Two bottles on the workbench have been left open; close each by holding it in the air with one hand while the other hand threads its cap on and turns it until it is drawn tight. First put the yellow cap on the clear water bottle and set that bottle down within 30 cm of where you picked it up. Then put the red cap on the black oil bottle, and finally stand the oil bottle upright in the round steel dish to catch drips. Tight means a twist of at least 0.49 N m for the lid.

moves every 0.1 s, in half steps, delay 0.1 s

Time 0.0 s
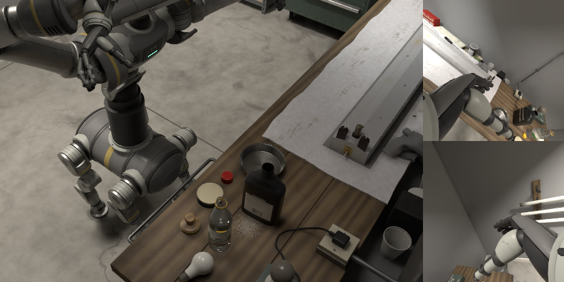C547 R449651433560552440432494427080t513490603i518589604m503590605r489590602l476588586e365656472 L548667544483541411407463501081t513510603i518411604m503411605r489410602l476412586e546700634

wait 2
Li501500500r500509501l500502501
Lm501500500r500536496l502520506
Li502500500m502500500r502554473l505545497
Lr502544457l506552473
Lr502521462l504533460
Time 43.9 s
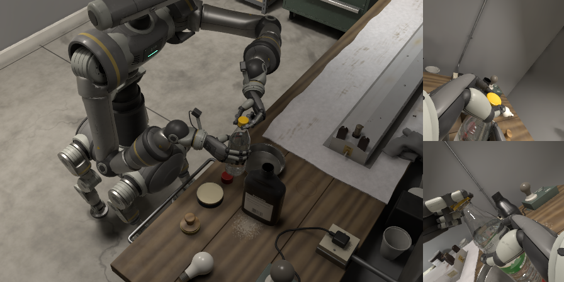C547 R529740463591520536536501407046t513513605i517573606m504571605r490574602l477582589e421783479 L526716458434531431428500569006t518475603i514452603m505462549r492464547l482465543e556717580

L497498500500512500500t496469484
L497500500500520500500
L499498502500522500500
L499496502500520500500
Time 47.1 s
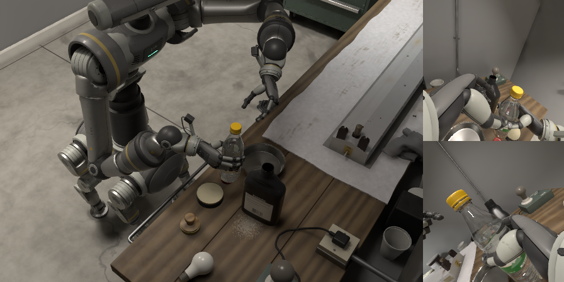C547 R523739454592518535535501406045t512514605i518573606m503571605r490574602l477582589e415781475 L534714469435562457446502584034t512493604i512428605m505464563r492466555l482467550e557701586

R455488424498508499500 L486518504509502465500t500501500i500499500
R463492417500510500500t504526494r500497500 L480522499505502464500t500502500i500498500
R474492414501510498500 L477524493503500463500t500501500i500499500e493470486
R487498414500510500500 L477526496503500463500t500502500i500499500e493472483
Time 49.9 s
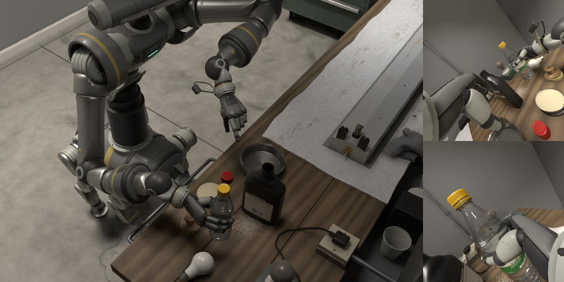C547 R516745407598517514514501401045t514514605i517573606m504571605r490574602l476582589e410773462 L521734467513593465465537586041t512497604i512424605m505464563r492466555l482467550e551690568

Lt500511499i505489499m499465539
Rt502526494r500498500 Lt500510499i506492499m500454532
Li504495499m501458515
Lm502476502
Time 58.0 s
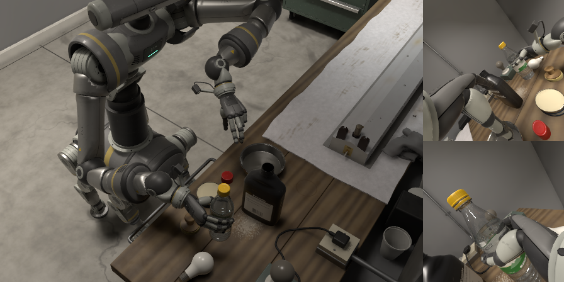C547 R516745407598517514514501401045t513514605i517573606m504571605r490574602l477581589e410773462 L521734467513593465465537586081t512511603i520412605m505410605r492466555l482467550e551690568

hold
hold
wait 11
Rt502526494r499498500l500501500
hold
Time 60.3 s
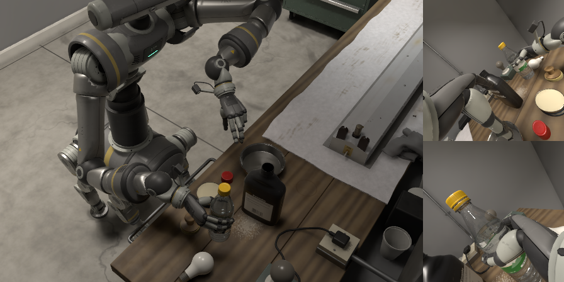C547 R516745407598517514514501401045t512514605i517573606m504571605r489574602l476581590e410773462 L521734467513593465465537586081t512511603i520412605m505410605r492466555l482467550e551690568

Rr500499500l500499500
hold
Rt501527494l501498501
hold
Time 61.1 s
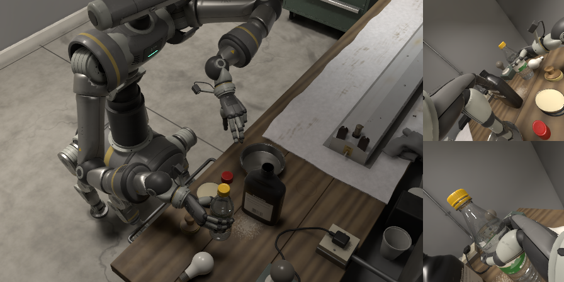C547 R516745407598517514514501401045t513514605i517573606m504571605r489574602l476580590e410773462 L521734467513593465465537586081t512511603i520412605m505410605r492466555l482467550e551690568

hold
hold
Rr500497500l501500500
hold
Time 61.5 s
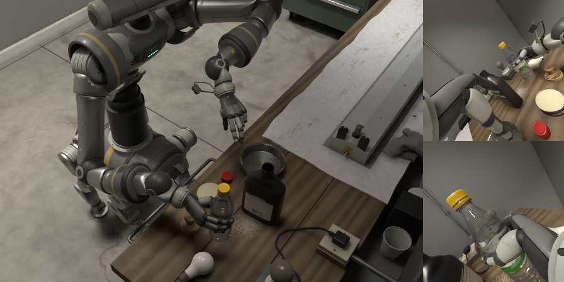C547 R516745407598517514514501401045t512514605i517573606m504571605r489574602l477581590e410773462 L521734467513593465465537586081t512511603i520412605m505410605r492466555l482467550e551690568

hold
hold
hold
Rl499500500
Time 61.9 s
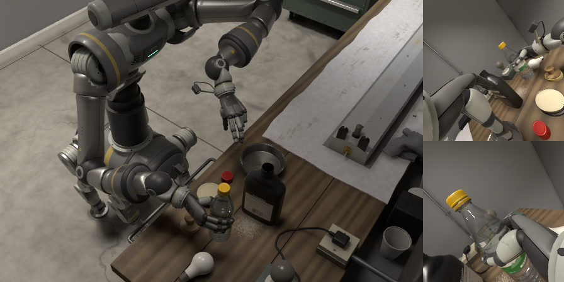C547 R516745407598517514514501401045t512514605i518573606m504571605r489574602l477582589e410773462 L521734467513593465465537586081t512511603i520412605m505410605r492466555l482467550e551690568

hold
hold
hold
hold
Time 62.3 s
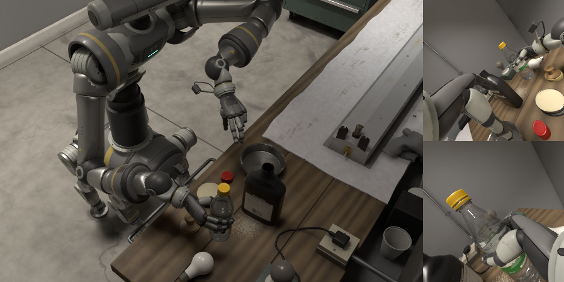C547 R516745407598517514514501401045t512514605i517573606m504571605r489574602l476582589e410773462 L521734467513593465465537586081t512511603i520412605m505410605r492466555l482467550e551690568

hold
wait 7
Rt504527494m499494499r501498500l501499500
hold
hold
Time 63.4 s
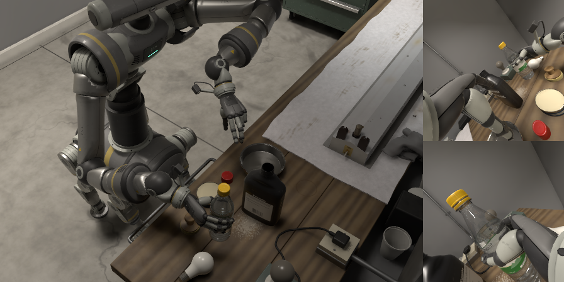C547 R516745407598517514514501401045t513514605i517573606m503571605r490574602l476581589e410773462 L521734467513593465465537586081t512511603i520412605m505410605r492466555l482467550e551690568

hold
hold
hold
hold
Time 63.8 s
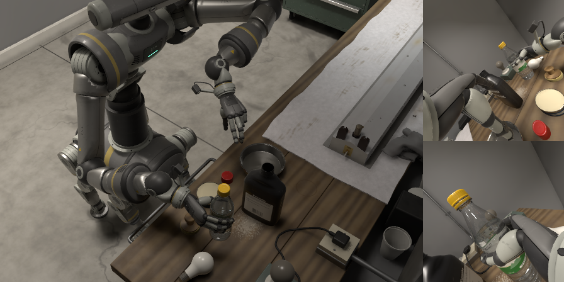C547 R516745407598517514514501401045t513514605i517573606m503571605r490574602l477581589e410773462 L521734467513593465465537586081t512511603i520412605m505410605r492466555l482467550e551690568

hold
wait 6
Rt501527494m500494499
hold
hold
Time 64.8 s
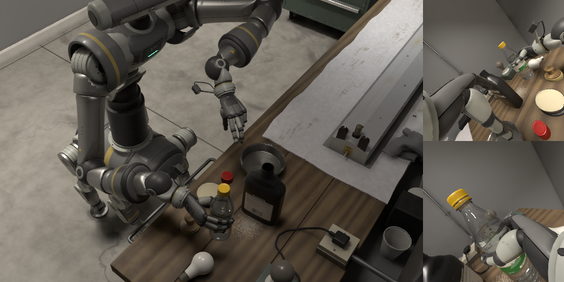C547 R516745407598517514514501401045t513514605i517573606m503571605r490574602l477581589e410773462 L521734467513593465465537586081t512511603i520412605m505410605r492466555l482467550e551690568

hold
R501508498498500499500
R501518498498500496500
R501526498498500496500
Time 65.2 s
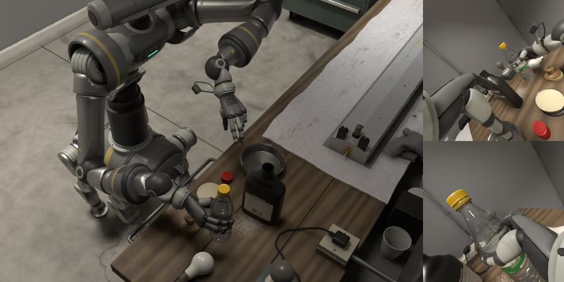C547 R516746407598516514514500401045t512514605i517573606m503571605r490574602l477581589e410773463 L521734467513593465465537586081t512511603i520412605m505410605r492466555l482467550e551690568

R501526498t503527494r500497501l499500500
R501522498500500497500
R500516500 L500502500501500498500t500494501i500502500m500502500
R499510502r500496500 L498514496506502500500t500490501i500505500m500506500e497494492
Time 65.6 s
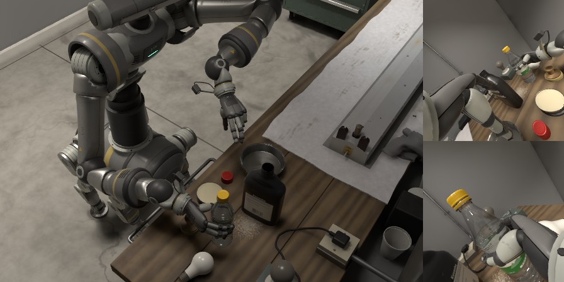C547 R517752406598513514514499401045t512514605i517573606m503571605r490574603l476581589e409774465 L521734467513593465465537586081t512511603i520412605m505410605r492466555l482467550e552690568

R499508502t502520496i500488500m500496499r500497500 L497528492510504504500t500490501i500506500m500509500e496498486
Rt501507499i500496500m500499499r500499500 L498542487516508506500i500506499m500511500e494506479
Rt500499500i500501500m500501500r500501500 L498554485520508507500t500494500i500506499m500511500e492510472
Rl500501500 L495558482523508507500t500494500i500507499m500505500
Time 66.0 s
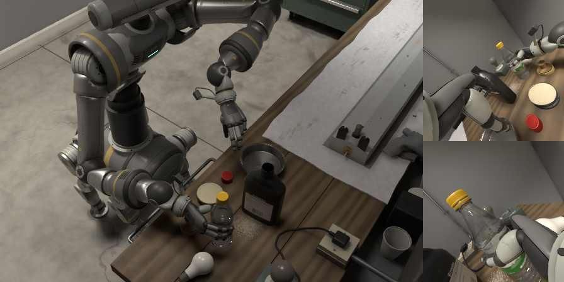C547 R517753407598513514514499401047t512512605i517573606m503571605r490574603l476581589e409775465 L520741465510596474468528591066t513500604i520422606m505421605r492466555l482467550e551690565

Rt500501500i500501500m500501500r500502500l500501499 L495560482523510507500t500494500i500504500m500505500
Rt500501500m500501500l500502499 L498560485520508507500t500495500i500504500m500504500
Rt501500500i500502501m500503500r500503500l500503498 L499558486519506506500t500494500m500503500
R500500500t501493500i501507500m500506500r500507500l500505498 L498550490514506505500t501482499i500508500m500508499r500500498l501500499e488514474
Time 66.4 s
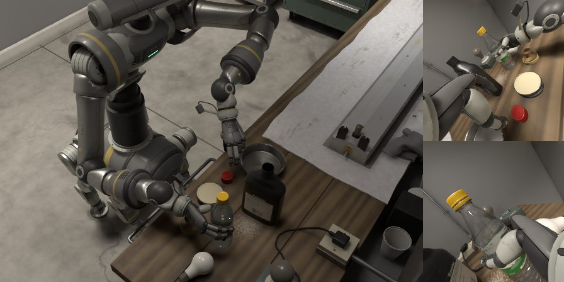C547 R517753407598513514514499401052t512510605i517576606m503573605r490576603l476583588e409775465 L519754462503599490473511596053t513493604i520427605m505428605r492466555l482467550e549693558

Rt501486500i501509500m500509500r500509500l500505498 L498544493513506503500t500499500i500501500m500501500r500500501l501501500
Rt501481498i501510498m500511500r500509500l501502499 L500534494510504504500t500504500r500500501
Rt500488499i501510497r500507499l501501499 L500528497507502501500
Rt500496500i500508497 L500516497i500499500
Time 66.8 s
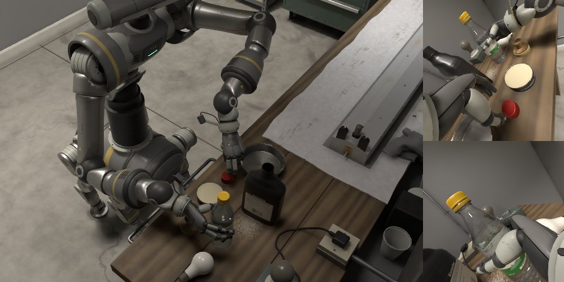C547 R517753406598513514514499401079t513494604i518588605m503584606r490586603l476586587e409775465 L519764461500600499476501597047t513489604i520430605m505430605r492466555l482467550e546697553

Ri500504498r500501500 L500504500500500500500
Ri500498501r500499500 L500498500
Ri500496502r500498500
hold
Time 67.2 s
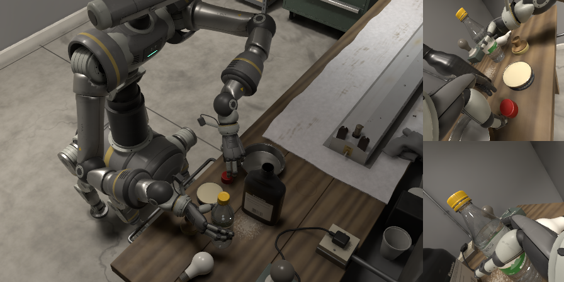C547 R517753407598514514514499401080t513493604i518592603m503586605r490587602l477585587e409775465 L519765460501600500476500597050t513492604i520429605m505429605r492466556l482468550e546698552

R497498500t500499500m500501500r500501500
R486494498t500497500m500503500r500503500
R471490496t500499500m500502500r500501500
R456488493t500498499m500503499r500502500
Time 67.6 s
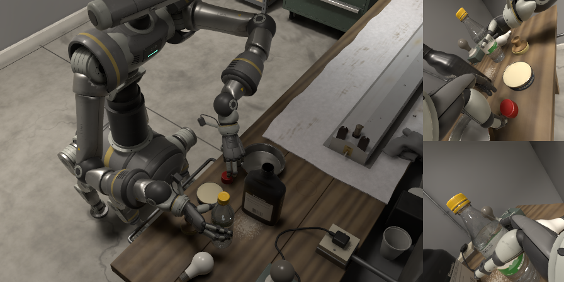C547 R515752406598514514514499401080t513491604i518589604m503588606r490589602l477585587e408774465 L519765460500600500476500597050t513492604i520429605m505429605r492466556l482468550e546698552

R446484492m500502500
R439480494500502500500
R433474497500506500500
R434470503500510500500e454500516
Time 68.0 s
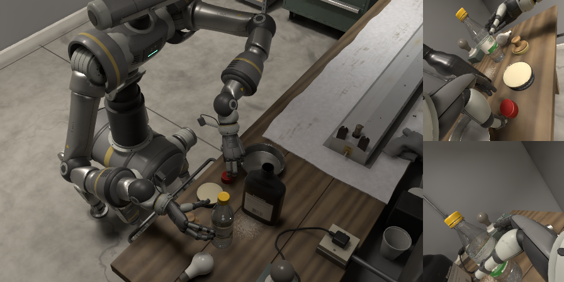C547 R502749405598514512513499401080t513490603i518589604m503590605r490590602l477586587e397772464 L519765460501600500476500597050t513492604i520429605m505429605r492466556l482468550e546698552

R438468507500514500500e466508524
R450472509500516500500
R461476508500514500500
R478486504500508500500
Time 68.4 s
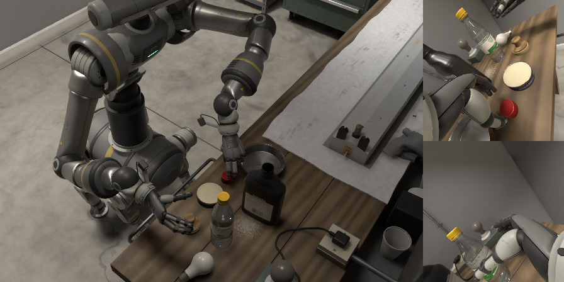C547 R490743406599514502502500400080t513490603i518589604m503590605r490590602l477586587e390774469 L519765460501600500476500597050t513492604i520429605m505429605r492466556l482468550e546698552

hold
R500500500
hold
L500500500i500501500
L500508500
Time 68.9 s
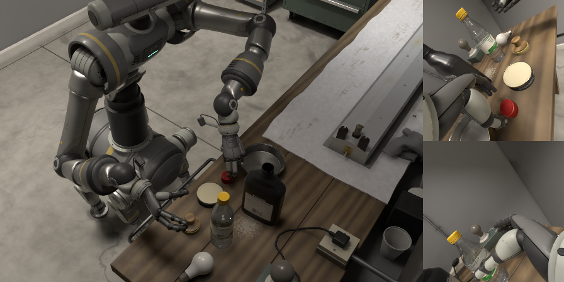C547 R488741407599514500500499400080t513490603i518589604m503590605r490590602l477586587e389775471 L519765460501600500476500597050t513492604i520429605m505429605r492466556l483468550e546698552

L500518500
L500526500502500501500
L500530500
L500532500e498516496
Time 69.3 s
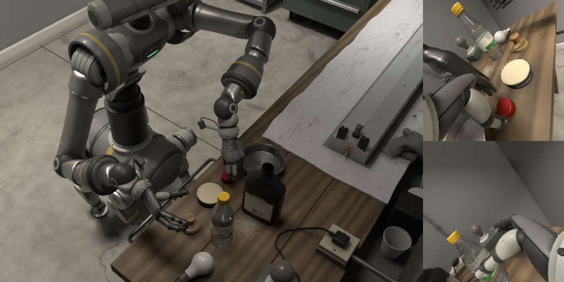C547 R488741407599514500500499400080t513490603i518589604m503590605r490590602l477587586e389775471 L519769460500600500476500597050t513492604i520430605m505429605r492466556l482468550e546700551

L500534500e498514496
L500528500
L500520500
L500510500
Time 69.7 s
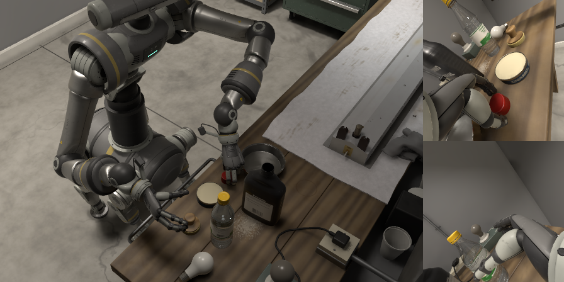C547 R488741406599514500500499400080t513490603i518589604m503590605r490590602l477587586e389775471 L519775460500600500476500597050t513492604i520430605m505429605r492466556l482468550e546704550

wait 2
Lt500498500i500501500m500502500
Lt500495500i500505500m500505500
Lt500495500
Lt500495500i500505500m500505500
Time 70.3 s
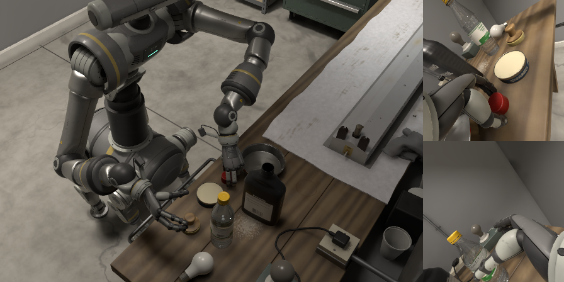C547 R488741406599514500500499400080t513490603i518589604m503590605r490590602l477587586e389775471 L519776460500600500476500597047t513490604i520431605m505431605r492466556l482468550e546705550

Lt500496500i500505500m500505500
Lt500496500
Lt500493499i500504499m500503499
Lt502478495i499510498m500509497r500500498l500499499
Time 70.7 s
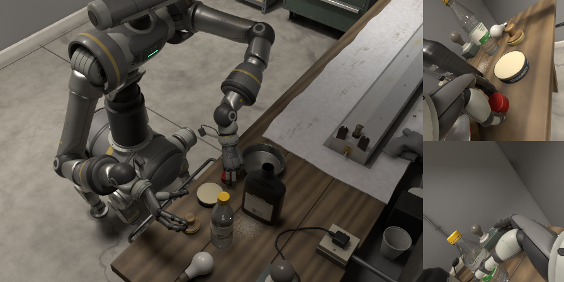C547 R488741406599514500500499400080t513490603i518589604m503590605r490590602l477587586e389775471 L519776460500600500476500597036t513486605i520437606m505437605r492466556l482468550e546705550

Lt503467489i498517496m499515495l500500498
L500488500t503470490i498516496m499513496r500500497
L502472501t502473492m500513496l501500498
L503452503500496500500t502479494i499513497m501510497r500500498l501500498
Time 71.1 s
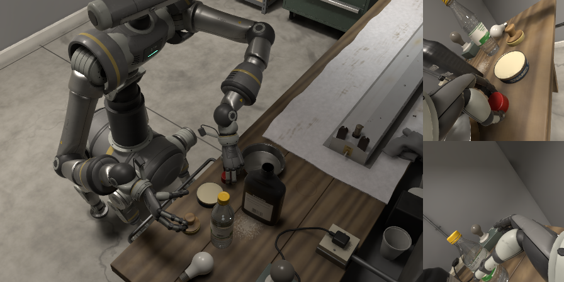C547 R488741406599514500500499400080t513490603i518589604m503590605r490590602l477587586e389775471 L519775460500600500476500597032t513483604i519438605m504439604r492466554l482467548e546704550

R500500503 L506436505500490500500t501485496i500510498m501507498r500500498e501458511
R508500515500506503500 L509420508500484500500t500490498i500506499m500504499r500500498l500500498e499446513
R515500532502512507500 L512408511500480500500t500495499i500504499m500502500r500500498l500500498e498442517
R520500547502520510500 L515402513500476500500t500496500i499503500m500501501l500499499e495442517
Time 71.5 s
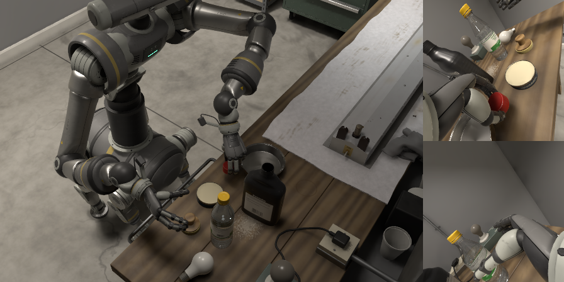C547 R488741408599515498498499400080t513490603i518589604m503590605r490590602l477587586e391776473 L520762461500600500469500595033t513484604i520438605m506439605r492466551l483467546e546696553

R525500556502524513500 L515400513500472500500m500501500r499499499l500499500e492440515
R530502563502526513500 L515404510500470500500m500502500e489444512
R533502563502528513500 L516412509502468501500t501494499i500504499e485448508
R537502561501526511500 L516418509502466501500e483454504
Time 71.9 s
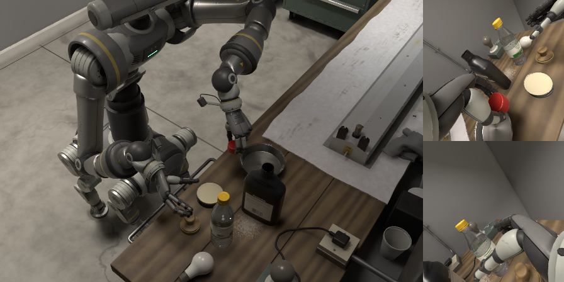C547 R494742419596523482481500402080t513490603i518589604m503590605r490590602l477587586e406785482 L524741464500600500451500587035t512485605i520438606m505438605r492466550l482466545e545683556

R541504560502524510500e571512538 L516424509500464500500t501495499e480456501
R546510556502524507500e554502518 L516430506500464500500t500494499m500502499r500500501e479458497
R549510553502524504500e545496500 L517430505501464498500t501492499i499504500m500503499r500499500e476458495
R550510549502522504500e545492489 L516432506501462498500t501490499i499505500m500504499r500499499l500500499e474462493
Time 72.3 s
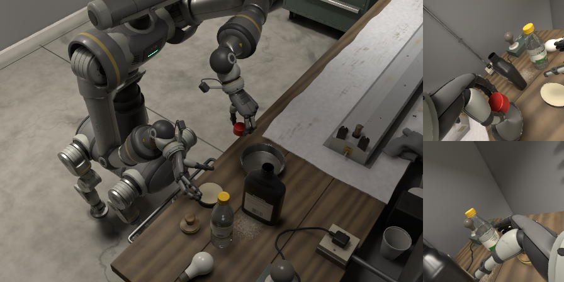C547 R502743431589530465463500407080t513490603i518589604m503590605r490590602l477587586e421788491 L527724466499600500429500571034t513485604i520438605m505438605r491466550l482466545e541673557

R550510543502520504500e546486484 L516432506500462500500t501489498i499506499r500499498l500499499e473464492
R548510536502516504500e544484483 L514434505500466500500t501491499l500499498e473466492
R546510530502512504500e541484483 L513438506500468500500t500493499i499505499m500503499r500499498
R538510523502510504500e534484479 L512450505500472500500t500494499i499504499m500502499r500500499
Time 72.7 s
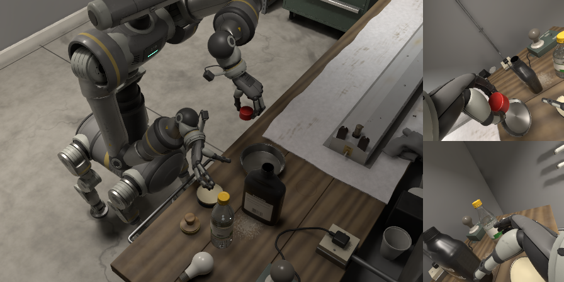C547 R513745441581533452449500414080t513490603i518589604m503590605r490590602l477587586e431785488 L531709467499600500413499549034t513484604i520438605m505438605r492465549l482465544e535665555

R529508515502506501500e524486479 L510462504501480498500t500494499r500500501l500500501
R516504506e512492486 L504480501501490498500l500501502
R504502501500500500500e502496494 Lt501492499m500503500
Lt501490498i500505499m500504499l501500500
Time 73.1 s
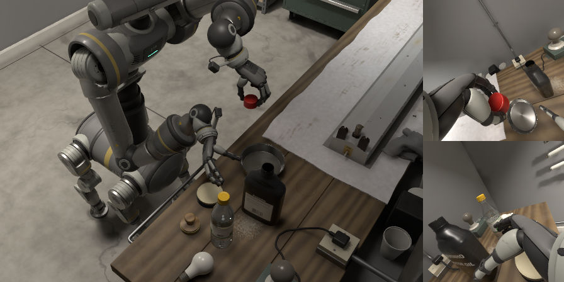C547 R519747444578534448445500417080t513490603i518589604m503590605r490590602l477587586e436782484 L533700468500600500406500535034t513485604i520438605m505438605r492465549l482465544e531661554

Lt501489498i500506499r500500499l500499499
R500500500 Lr500499498l500499498
Lt501490498
hold
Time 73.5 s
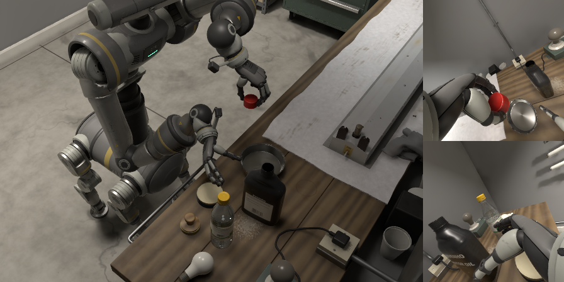C547 R519747444578534448445500417080t513490603i518589604m503590605r490590602l477587586e436782484 L533700468500600500406500535033t513484604i520438605m506438605r492464548l482465543e531661554

R500500497
hold
hold
hold
R511502494t500501501i500499501m500498500r500499500l499500500e505492483
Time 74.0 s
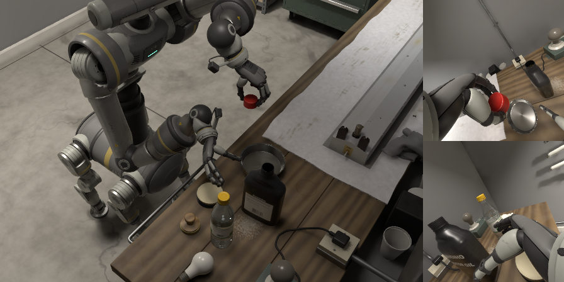C547 R519747444578534448445500417080t513490603i518589604m503590605r490590602l477587586e436782484 L532700468500600500406500535033t513484604i520438605m506438605r492464547l482465543e531661554

R523504486t500502501i500498501r500498500e511482467
R535508478e518480473
R541508472t500502501l500499501e526482483
R548508470t500503501i500497501m500496500r500497500e527474473
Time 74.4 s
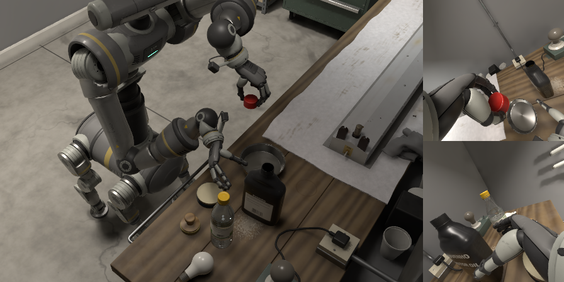C547 R525748440578534448445500417080t513492604i518587605m503588605r490588602l476585587e438779479 L532700468500600500406500535033t513484604i520438605m506438605r492464547l482465543e531661554

R549508468t500508502i500496501m500498500r500494500l500497501e528470468
R543508469500502500500t500501500i500499500m501500500r500499500l500499500e528476480
R539508473t500502500i500498500m500498500r500498500l500499501
R535504478t500501500m500499500r500498500
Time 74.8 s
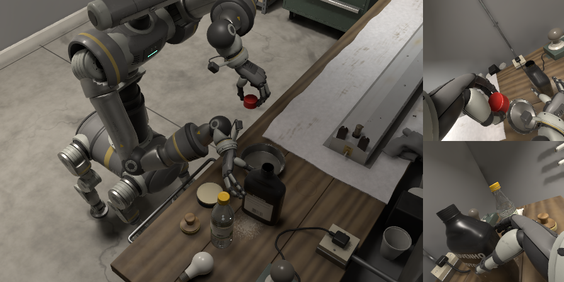C547 R535750433578534447444500417076t513496605i518584606m503587606r490585602l477583588e444774474 L532701468500600500406500535033t513484604i520438605m506438605r492464547l482465543e531661554

R529502482t500518502i499491502m500494500l500499501
R520502486t500500499i500500499m500499500r500499500l500502499
R515502489t500497499i500500499l500499500
R508500494t500507500i500496500m500497500r500496500l500497502
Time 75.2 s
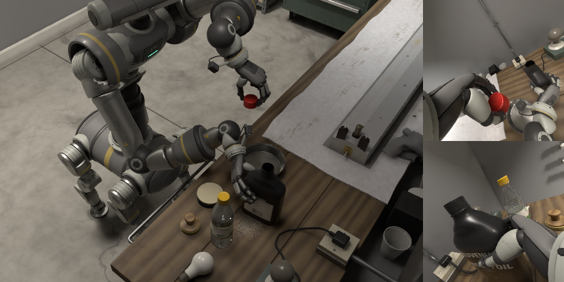C547 R540751429578534447444500417065t513503606i518580606m503583605r490582602l477584588e449772474 L532700468500600500406500535033t513484604i520438605m506438605r492464547l482465543e531661554

Rt500496499i500501500m500498500r500499500l500499501
R500500500
Rt500495499i500501499m500499500r500498500l500499500
Rt500502500i500497500m500496500r500495500l500495502
